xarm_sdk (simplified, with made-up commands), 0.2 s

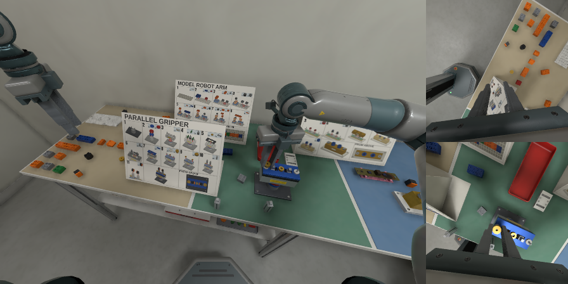R 472 -203 155, 0 0 -100, 9 -100 0, 24. L 501 440 306, 0 0 -100, 91 42 0, 37. Base. Head 0 46. Camera 135 1 614, 69 0 -72, 0 -100 0
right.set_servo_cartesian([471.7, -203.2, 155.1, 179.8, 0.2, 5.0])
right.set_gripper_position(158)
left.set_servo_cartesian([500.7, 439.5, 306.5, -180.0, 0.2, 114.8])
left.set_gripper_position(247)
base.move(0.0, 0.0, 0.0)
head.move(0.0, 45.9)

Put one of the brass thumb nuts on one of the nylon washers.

right.set_servo_cartesian([471.8, -204.5, 155.4, 179.5, 0.2, -33.0])
right.set_gripper_position(118)
left.set_servo_cartesian([500.8, 439.4, 306.5, -180.0, 0.2, 114.8])
base.move(0.0, 0.1, 0.0)
